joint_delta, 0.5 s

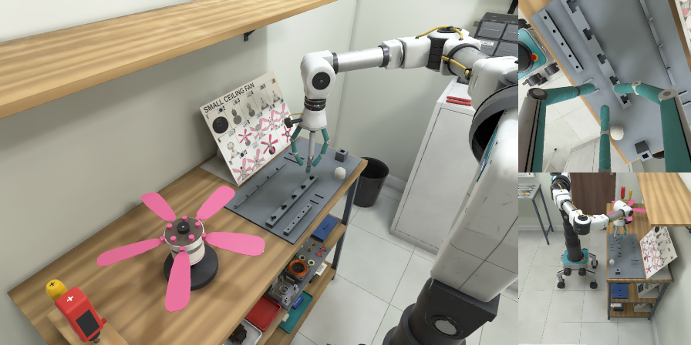R joints 85 64 -93 106 -95 83 -79, 461 -278 935, 0 1 -100, 52 -86 -1, 35, tips 0 -24 200, 20 12 199, -20 12 199. Torso joints 408. Base. Camera 95 470 1544, 47 -63 -61, -80 -60 0

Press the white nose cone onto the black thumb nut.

R438658498454495432493499t500500500i500500500m500500500
